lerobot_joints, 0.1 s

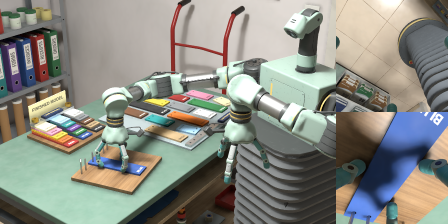R joints 75 43 -66 77 -143 117 136, 593 -324 874, 8 5 -100, 82 57 9, 81, tips 0 -48 146, 42 24 147, -42 24 146. L joints 109 37 -85 112 -113 123 -56, 427 150 1050, 0 0 -100, 0 -100 0, 142, tips 0 82 147, 71 -41 147, -71 -41 147. Torso joints 307. Base. Camera 1285 1147 1840, -48 -77 -43, -85 53 -1
{"right_j1.pos": 74.9, "right_j2.pos": 43.4, "right_j3.pos": -65.9, "right_j4.pos": 77.0, "right_j5.pos": -142.8, "right_j6.pos": 116.7, "right_j7.pos": 136.2, "right_grip.pos": 57, "right_thumb_x.pos": 0.0, "right_thumb_y.pos": -48.1, "right_thumb_z.pos": 146.4, "right_index_x.pos": 41.9, "right_index_y.pos": 24.1, "right_index_z.pos": 146.7, "right_middle_x.pos": -42.1, "right_middle_y.pos": 24.3, "right_middle_z.pos": 146.4, "left_j1.pos": 108.5, "left_j2.pos": 36.5, "left_j3.pos": -84.7, "left_j4.pos": 111.5, "left_j5.pos": -113.0, "left_j6.pos": 123.4, "left_j7.pos": -55.5, "left_grip.pos": 100, "left_thumb_x.pos": 0.0, "left_thumb_y.pos": 82.0, "left_thumb_z.pos": 146.6, "left_index_x.pos": 71.1, "left_index_y.pos": -41.0, "left_index_z.pos": 146.5, "left_middle_x.pos": -71.1, "left_middle_y.pos": -41.0, "left_middle_z.pos": 146.5, "t1.pos": 307.3, "forward.pos": 0.0, "left.pos": 0.0, "turn_left.pos": 0.0}

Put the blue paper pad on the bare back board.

{"right_j1.pos": 77.4, "right_j2.pos": 43.7, "right_j3.pos": -66.6, "right_j4.pos": 77.2, "right_j5.pos": -142.5, "right_j6.pos": 118.9, "right_j7.pos": 135.4, "right_grip.pos": 58, "right_thumb_x.pos": 0.0, "right_thumb_y.pos": -49.7, "right_thumb_z.pos": 146.4, "right_index_x.pos": 42.4, "right_index_y.pos": 24.5, "right_index_z.pos": 146.2, "right_middle_x.pos": -42.4, "right_middle_y.pos": 24.5, "right_middle_z.pos": 146.2, "left_j1.pos": 108.5, "left_j2.pos": 36.5, "left_j3.pos": -84.7, "left_j4.pos": 111.6, "left_j5.pos": -113.0, "left_j6.pos": 123.4, "left_j7.pos": -55.5, "left_grip.pos": 100, "left_thumb_x.pos": 0.0, "left_thumb_y.pos": 82.0, "left_thumb_z.pos": 146.6, "left_index_x.pos": 71.1, "left_index_y.pos": -41.0, "left_index_z.pos": 146.5, "left_middle_x.pos": -71.1, "left_middle_y.pos": -41.0, "left_middle_z.pos": 146.5, "t1.pos": 307.3, "forward.pos": 0.0, "left.pos": 0.0, "turn_left.pos": 0.0}
